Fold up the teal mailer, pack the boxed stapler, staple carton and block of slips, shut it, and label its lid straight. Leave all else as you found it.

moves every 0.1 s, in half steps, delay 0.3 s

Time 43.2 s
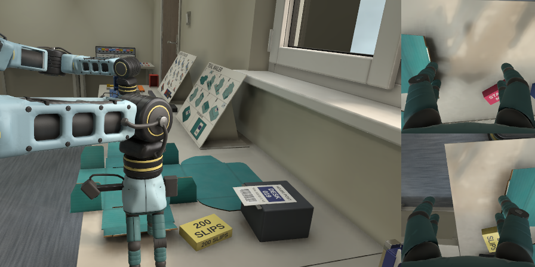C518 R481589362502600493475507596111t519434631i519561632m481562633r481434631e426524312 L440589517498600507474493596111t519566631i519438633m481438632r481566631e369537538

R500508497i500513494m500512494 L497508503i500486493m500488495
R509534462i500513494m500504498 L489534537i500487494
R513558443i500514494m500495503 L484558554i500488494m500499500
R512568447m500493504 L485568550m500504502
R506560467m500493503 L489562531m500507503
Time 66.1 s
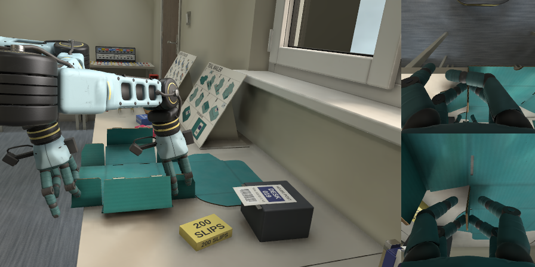C518 R492590422523597506474500597034t519475631i519525631m481507626r481492626e441523353 L432592407523597507474500596025t519476604i519434628m481493627r481507627e410527478

hold
R493496499
R489492497
R482488496
R477486495
R474486495499500501500
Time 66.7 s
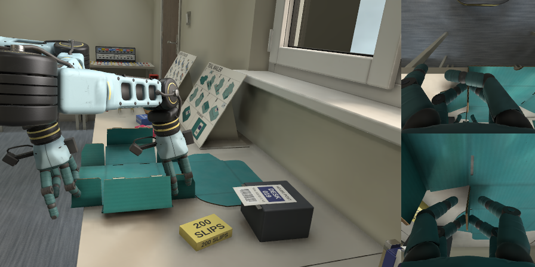C518 R492590422523597506474500597034t519475631i519525631m481507626r481492626e441523353 L432592407523597507474500596034t519475604i519425624m481493627r481507627e410527478

R472488495499500504500
R472490495499500507500
R469490495499500507500
R466492495497500509500
R465492494497498509500
